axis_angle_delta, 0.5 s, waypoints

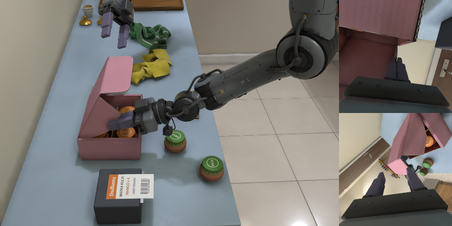R 448 1 288, -6 84 -54, -48 -50 -72, 60. L 406 203 136, 94 17 -29, -18 98 0, 6. Base. Camera 147 880 754, 12 -77 -63, -99 -16 1

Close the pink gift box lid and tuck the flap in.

right position: 0.0 4.0 1.9; rotation: -0.50 0.54 -0.68 27.6
left position: 0.0 0.0 0.0; rotation: -0.45 -0.57 -0.69 0.1; gripper: 0.0
base: 0.0 0.0 0.0
